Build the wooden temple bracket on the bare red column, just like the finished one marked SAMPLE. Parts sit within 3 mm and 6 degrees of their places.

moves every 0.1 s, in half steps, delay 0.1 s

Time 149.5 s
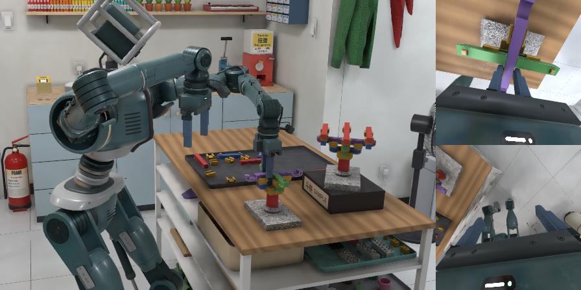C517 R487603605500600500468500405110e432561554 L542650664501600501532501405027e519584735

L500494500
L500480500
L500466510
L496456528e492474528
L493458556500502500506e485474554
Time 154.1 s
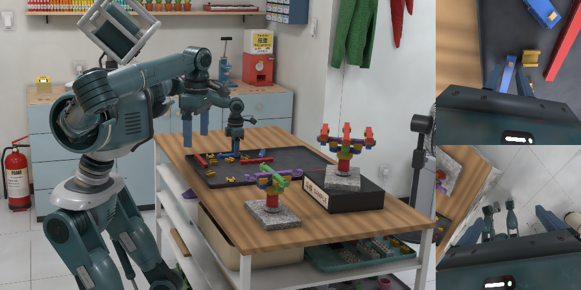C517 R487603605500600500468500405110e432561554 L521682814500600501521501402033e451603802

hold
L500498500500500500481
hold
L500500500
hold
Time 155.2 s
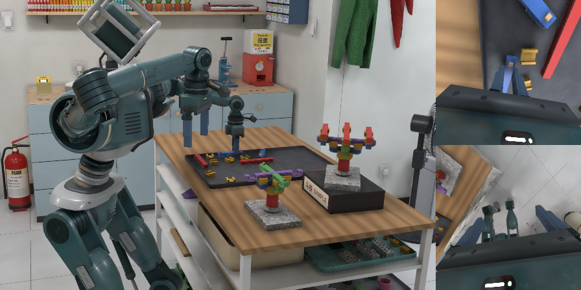C517 R487603605500600500468500405110e432561554 L522678813501600501521501402017e450604803

L521452434500518502500
L527462414498524500500
L530470406498528500500
L528474404500528500500
L530476402500528500500
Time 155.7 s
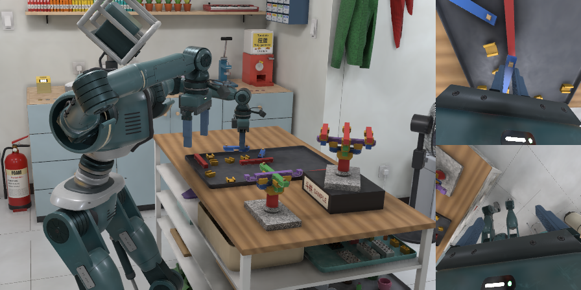C517 R487603605500600500468500405110e432561554 L528667792501600501500501400017e454602802

L530478402498528502500
L530476404498528502500
L530476404500528500500
L530476402500528500500
L530476402500528500500
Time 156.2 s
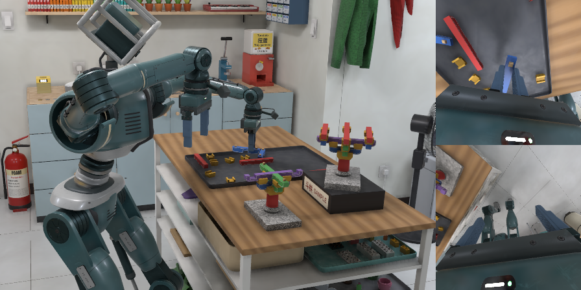C517 R487603605500600500468500405110e432561554 L537660765500600501473501404017e468598799

L530476404498528500500
L530478404498528500500e567476461
L530478404500528500500e569472455
L530476404500528498500e567470449
L530476402498528500500
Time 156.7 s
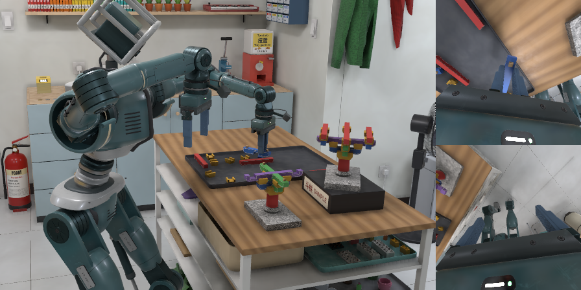C517 R487603605500600500468500405110e432561554 L545654738500600500448500415017e488591789

L530474404498528500500
L530476404500528500500
L530476404500528498500
L530476402500528498500
L530478404500528500500
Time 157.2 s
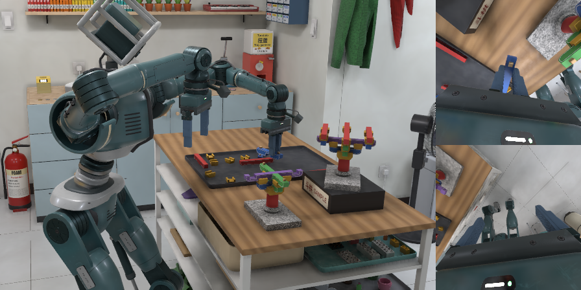C517 R487603605500600500468500405110e432561554 L553647711500600500427500432017e505585771

L530476404498528500500e541482417
L530476402498528500500e535482413
L530476402500526498500e532488407
L528480404500526498500e526496406
L528486408500526500500e518502406
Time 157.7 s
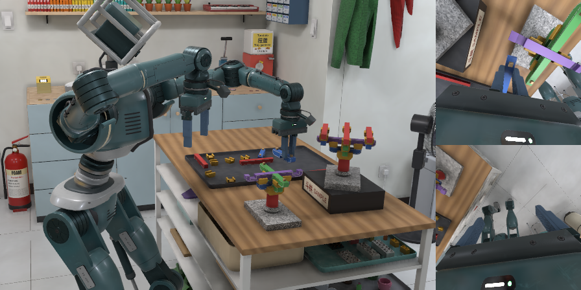C517 R487603605500600500468500405110e432561554 L562641684500600500411500454017e516581746

L527492414498524498500e512502410
L519506436498516498500
L511516462500508500500
L506518486500504500500
L502516498
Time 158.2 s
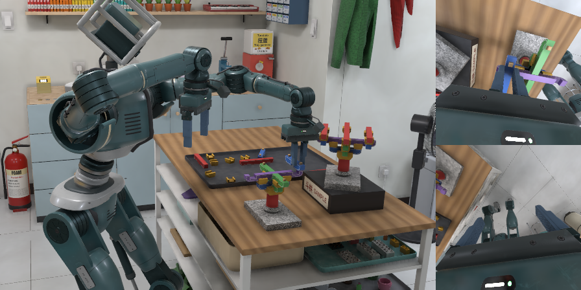C517 R487603605500600500468500405110e432561554 L567642667499600500405499469017e519583725

L500510500
hold
hold
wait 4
L502500502500498498500
L504504502
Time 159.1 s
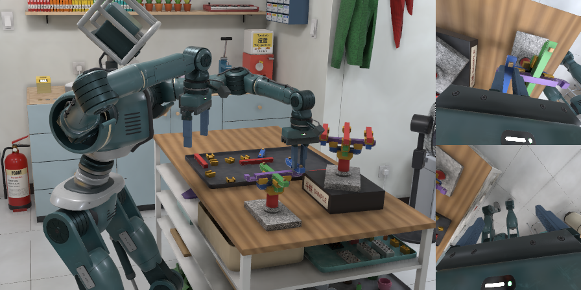C517 R487603605500600500468500405110e432561554 L567643667500600500405500469017e519584725

L502504500500498498500
L500504500
L500506500
L500510500
L500512500
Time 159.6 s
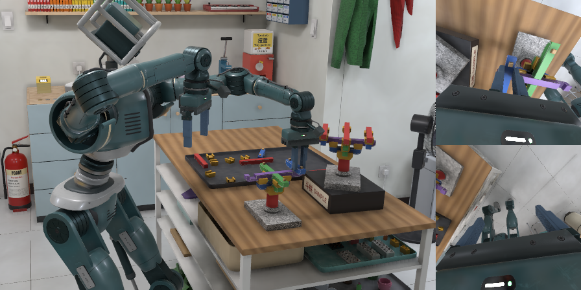C517 R487603605500600500468500405110e432561554 L567645667501600500405501467017e520585725

L500512500
L500512500
L500512500
L500512500
L500512500
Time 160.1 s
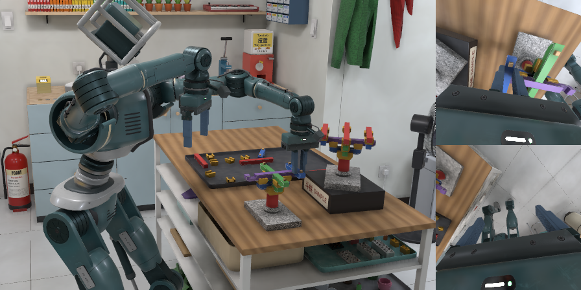C517 R487603605500600500468500405110e432561554 L567648667501600500405501467017e520586725

L500508500
L498502500
L498500498500502500500
hold
L500500500
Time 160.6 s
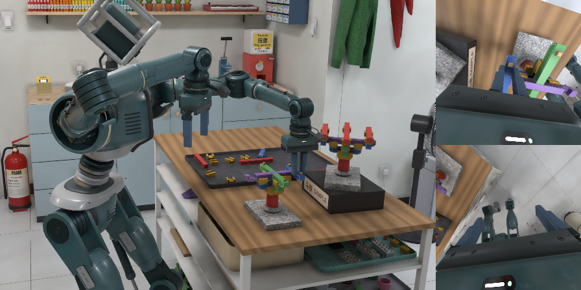C517 R487603605500600500468500405110e432561554 L567650667501600500405501468017e520587725

hold
hold
L500500500500500500510
hold
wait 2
L500494500
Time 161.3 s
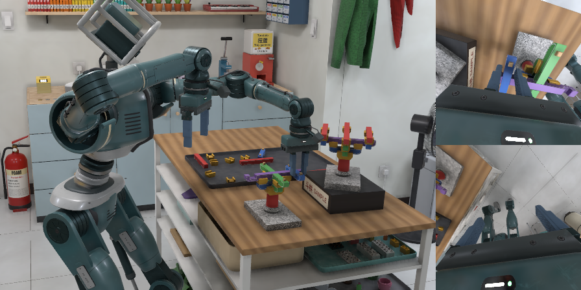C517 R487603605500600500468500405110e432561554 L567650667501600500405501468027e520587725

L500480500
L498466510
L496454528502502500500
L493458556500504500506e495474552
L491474584500508500500e489478580
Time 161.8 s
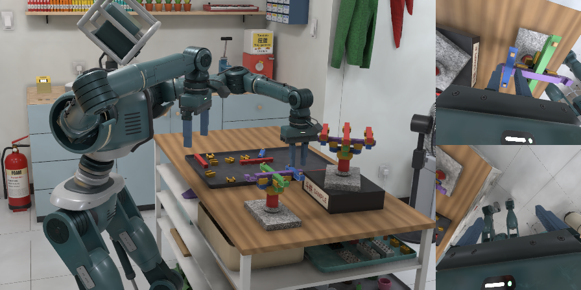C517 R487603604500600500468500405110e432561554 L566641671501600500405501470027e519584728

L488488602500510502500e482490594
L488496606500510502500e478500594
L488498604500512500500e472504592
L486500604502512500500e469504583
L486502606502510502500e465508579
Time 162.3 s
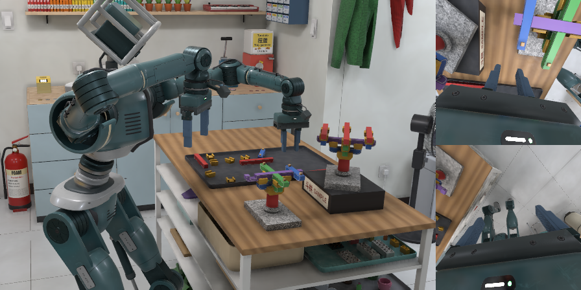C517 R487603605501600500468500405110e432561554 L563639699501600500402501479033e514582753

L488500606500510502500e461508575
L488504606500512500500e457510571
L488508606502512500500e455512565
L488512604502510502500
L486516604500510502500
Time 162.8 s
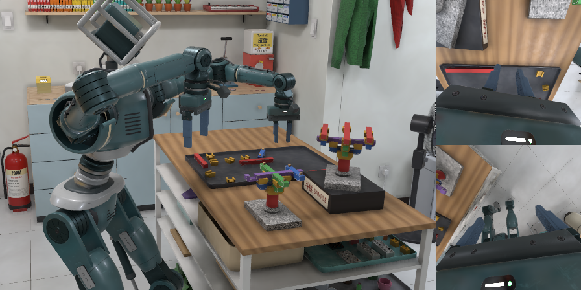C517 R487603605500600500468500405110e432561554 L560640728501600500401501490033e502584774

L486520604500510500500
L488524602502510500500
L488528602502512500500
L488532600502512500500
L488536600500510500500
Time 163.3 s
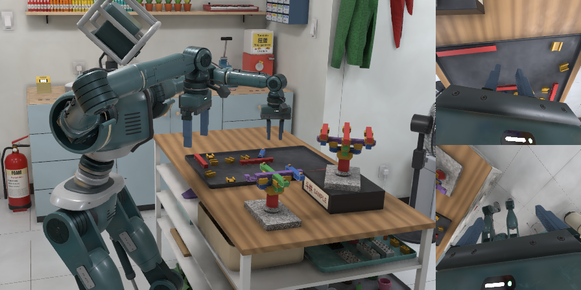C517 R487603604500600500468500405110e432561554 L556647757501600500400501500033e489590788

L488540598500510500500
L490542598502510500500
L490542596502510500500
L488542596500512500500
L488542596500512500500
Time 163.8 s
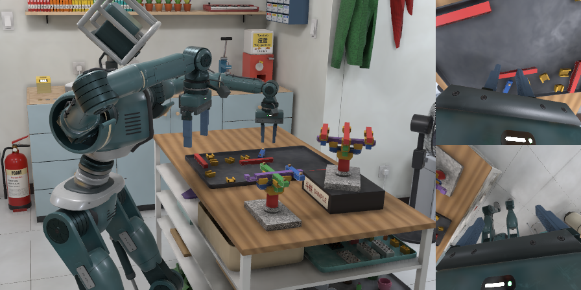C517 R487603605500600500468500405110e432561554 L553658784500600500401500511033e480595794

L488542596502510500500
L488544596502510500500
L491548586500510498500
L493548570500508498500
L495542548502506500500
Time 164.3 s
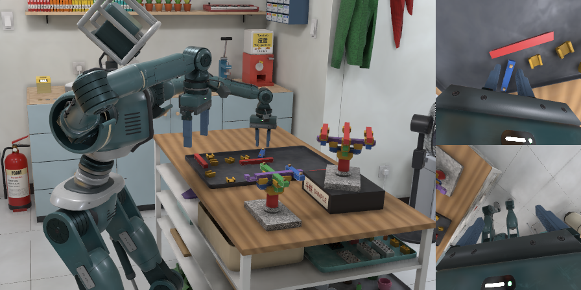C517 R487603605501600500468500405110e432561554 L550671810500600500402500520033e478597795

L498532524e516500494
L500520508e510498496
Le504498498
L500502500
hold
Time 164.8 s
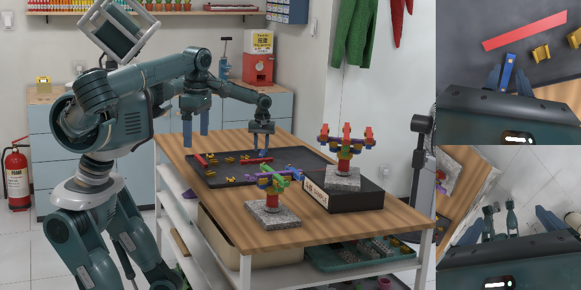C517 R487603605500600500468500405110e432561554 L549677814500600501403500522033e481598793

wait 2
L500504500
L500512500498500500500
L500520500
L500524500498500502500
L500520500
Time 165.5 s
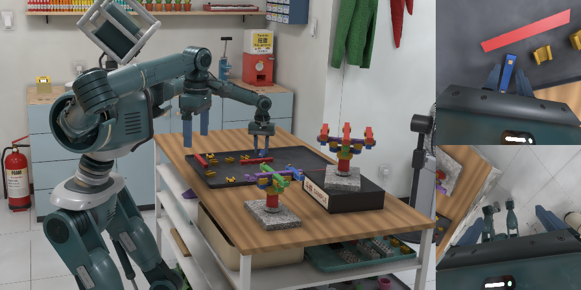C517 R487603605500600500468500405110e432561554 L549679814500600500403500522033e482598792

L500514500
hold
hold
L500500500500500500481
hold
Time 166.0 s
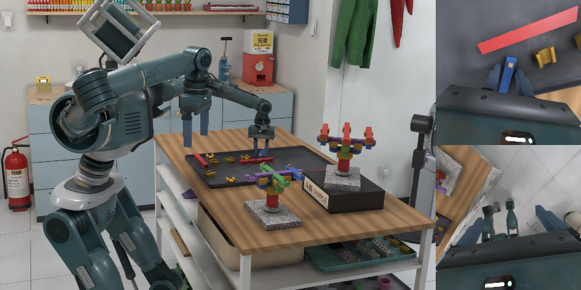C517 R487603605500600500468500405110e432561554 L549682815499600500403499522033e484599791

hold
hold
hold
hold
L500488500500500500496
L500474496
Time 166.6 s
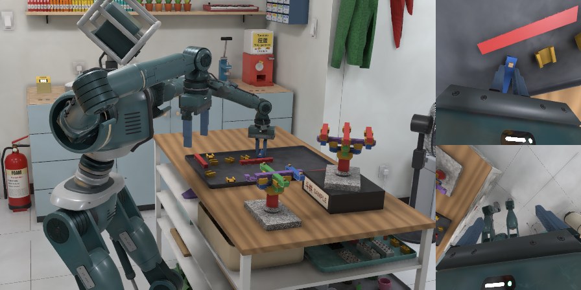C517 R487603605500600500468500405110e432561554 L549682815499600500403499522017e484599791

L496456480500498500500
L495444460500496500500
L493448436500494500500
L491456416500492500500
L490464406500490500500
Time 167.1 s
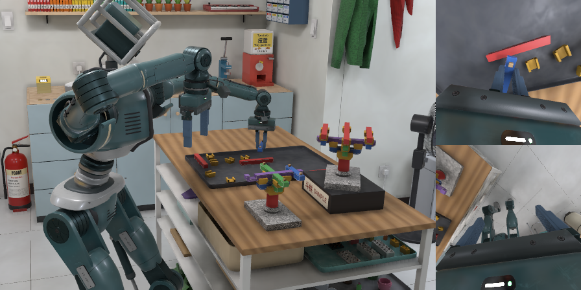C517 R487603605500600500468500405110e432561554 L548670803500600500402500519017e477597796

L488468402498490502500
L488472402498490502500
L490472402498490500500
L490472402500490500500
L488472402500490502500
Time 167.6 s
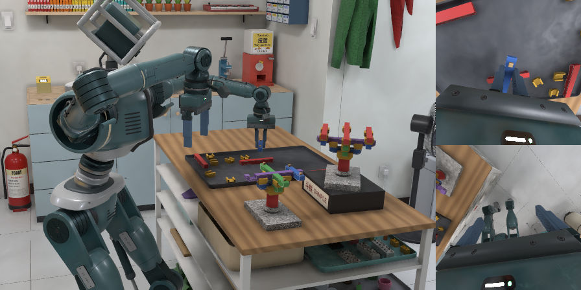C517 R487603605500600500468500405110e432561554 L545661777500600500400500509017e473597797

L490472402498492502500
L490472402498492500500
Re498500500 L488472402500490500500e534484483
L490470402500490500500
L492468402500490500500
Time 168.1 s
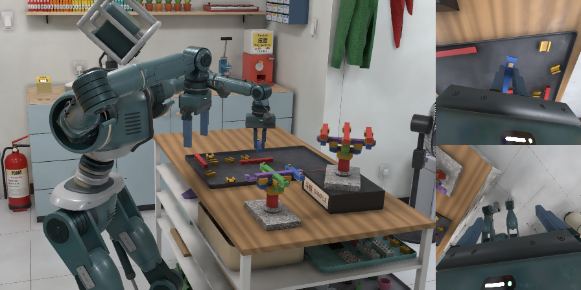C517 R487603605500600500468500405110e432561554 L542653749500600500400500500017e480594794

L488472402498490502500
L488472404498490502500
L490472404500490500500e551474457
L490472402500490500500e553470449
L490472402500492500500e551472445
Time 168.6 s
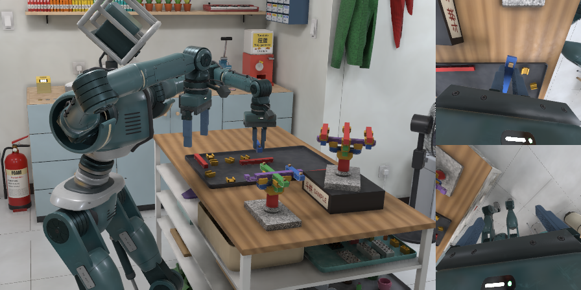C517 R487603605500600500468500405110e432561554 L539645722500600501400500490017e494588784

L490476402498492500500e549472439
L488478400498490500500e547476435
L488480400500490500500e545476429
L490482402500490500500
L490484400498490500500
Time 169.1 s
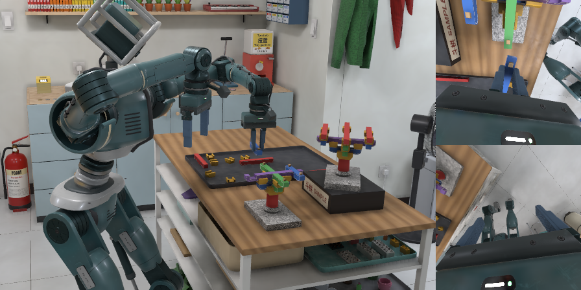C517 R487603605500600500468500405110e432561554 L536639694500600501402500481017e507581766

L488492400498490500500
L488496398500490498500
L490500400500492498500e524488408
L490508404498492500500e518494410
L491514416498492500500e511500420
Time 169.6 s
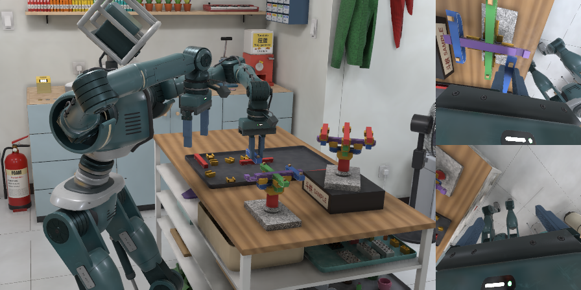C517 R487603604500600500468500405110e432561554 L533637666500600501404501472017e516577741

L493522442
L497524468500498500500
L500522488
L500516498
hold
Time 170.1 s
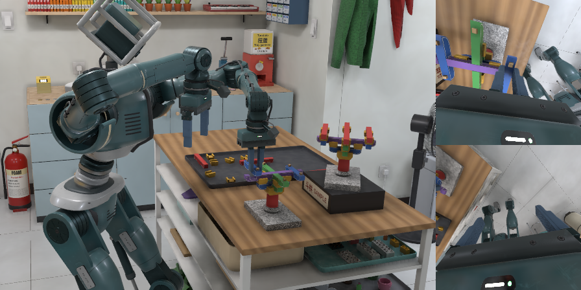C517 R487603605500600500468500405110e432561554 L532643655500600501405500469017e518579728

L500502500
hold
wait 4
L500502500498498498500
L498506500
L500506502
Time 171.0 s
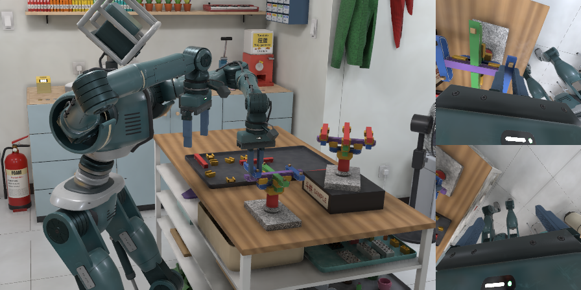C517 R487603605500600500468500405110e432561554 L531644655501600500405501468017e518580728

L500506500
L500506500
L500508500
L500510500
L500512500500498500500
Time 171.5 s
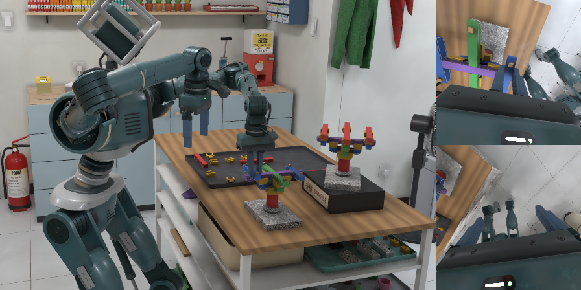C517 R487603605500600500468500405110e432561554 L531646655501600500405501468017e519580728

L500512500
L500512500500500500500
L500512500
L500512500
L500508500
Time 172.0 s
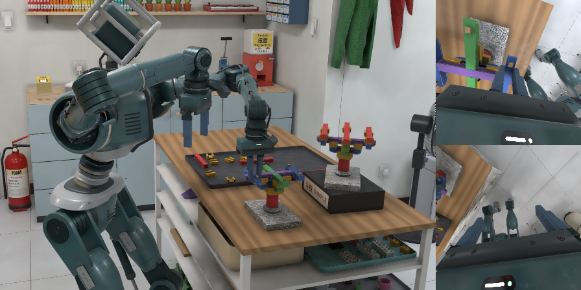C517 R487603605500600500468500405110e432561554 L531649655501600500405501468017e519582728

hold
L500500502
hold
hold
hold
L500500500500500500510
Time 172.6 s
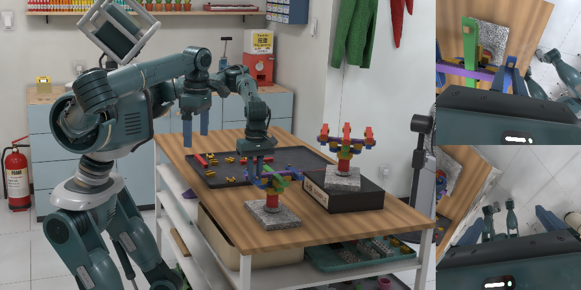C517 R487603605500600500468500405110e432561554 L531650655501600500405501468017e519583728

hold
hold
hold
L500494500
L500482500
L500466508
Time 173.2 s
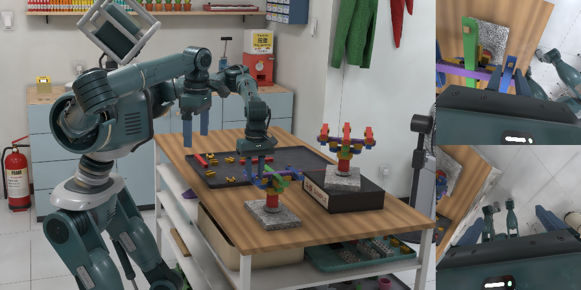C517 R487603605500600500468500405110e432561554 L531649655501600500405501468027e519583728

L496452520e494472520
L491456544500502500518e489470546
L487476574500504500500
L482498594
L480516598500502502500
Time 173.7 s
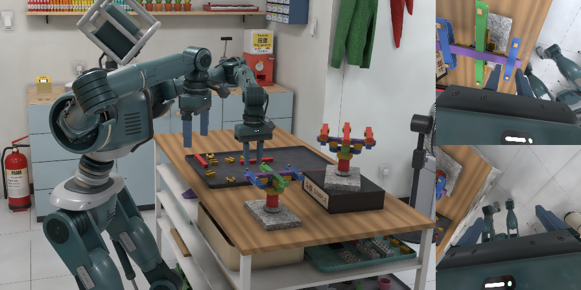C517 R487603604500600500468500405110e432561554 L529640665501600500405501469036e517577739

L480530598502504502500
L482538596
L482540596502502500500e461520585
L482544594502504500500e455522585
L482546592e451530579
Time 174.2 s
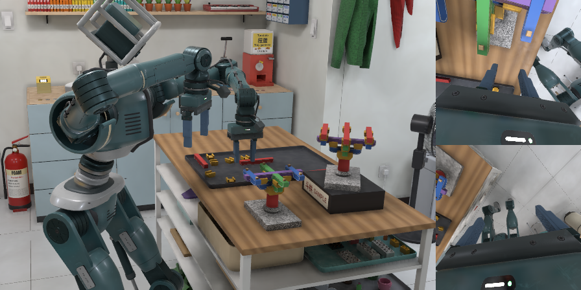C517 R487603605500600500468500405110e432561554 L524648692501600500404501471045e508583765

L482548592500502502500e443532577
L482546592500504502500
L482546594502504500500
L482550592502502500500
L482550590502502500500
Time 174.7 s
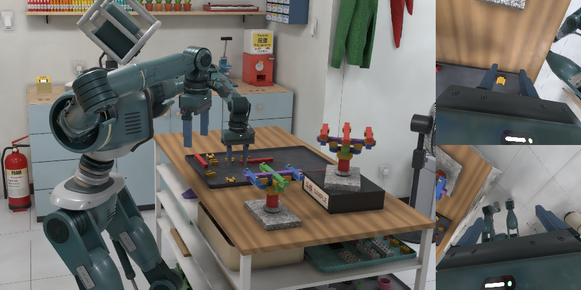C517 R487603605500600500468500405110e432561554 L519661718500600500403500475045e491592786

L485552582502504500500
L487552568
L491546548
L496534524500500500500
L498522508
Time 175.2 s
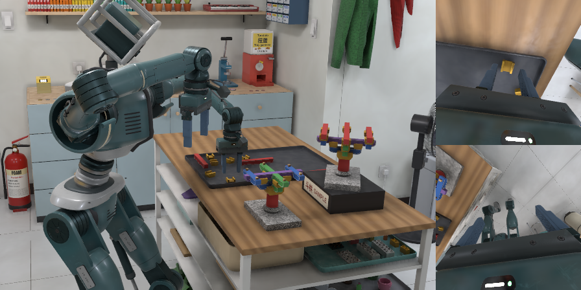C517 R487603605500600500468500405110e432561554 L515675738500600501403500477045e475597796

hold
hold
hold
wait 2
L500506500
L502512500498500502500
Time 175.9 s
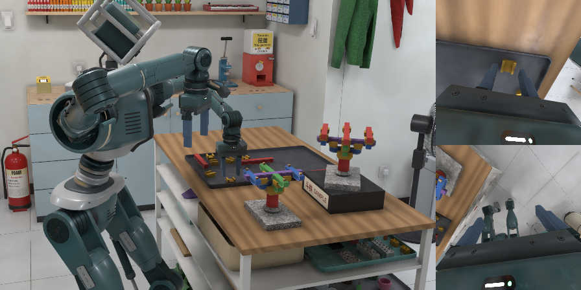C517 R487603605500600500468500405110e432561554 L515677739500600500403500477045e474598797

L502520500
L500526500
L498522500
L500514500
L500508502
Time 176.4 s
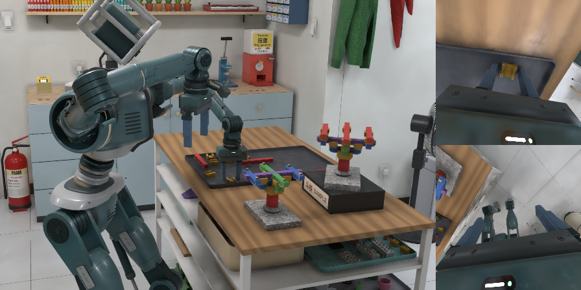C517 R487603605500600500468500405110e432561554 L515683739499600500403499477045e476598796

hold
L500500500
L500498498500500500481
hold
L500500500
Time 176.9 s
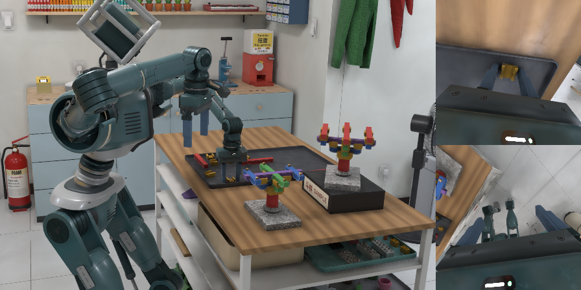C517 R487603605500600500468500405110e432561554 L515684739499600500403499477039e477598795

hold
hold
L500500500500500500495
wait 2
L500488500
L502474498
L506454488
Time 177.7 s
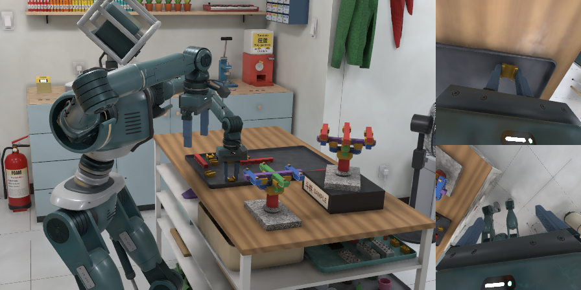C517 R487603605500600500468500405110e432561554 L515682739499600500403499477030e476598796

L512436474500498500500
L521428458
L527428442500498500500
Re500502500 L531430435500496500500e563470461
L533434433502496500500
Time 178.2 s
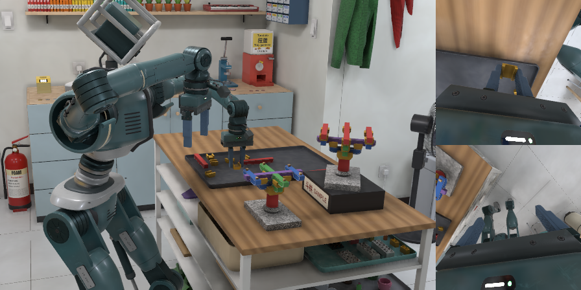C517 R487603605500600500468500405110e432561554 L520664728500600500403500475030e482595793

L535436431500496500500
L535438429
L535438429500498500500
L535440429500496500500
L535444425
